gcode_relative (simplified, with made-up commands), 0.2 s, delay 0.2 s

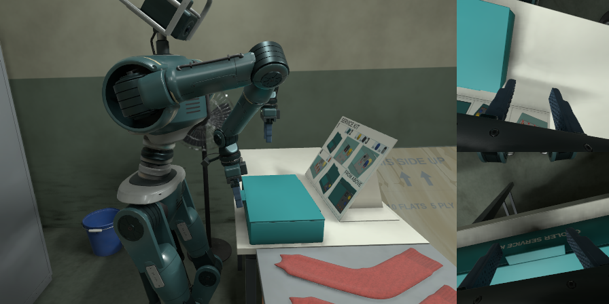R 250 -2 890, 17 4 -99, -19 98 0, 94. L 330 266 1026, 0 0 -100, -19 98 0, 50. Base. Camera 389 -893 1309, -18 94 -28, 98 18 -3

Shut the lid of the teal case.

T1 G91 G1 X1.2 Y-0.2 Z15.6 A0.0 B0.2 C0.0 S93.5
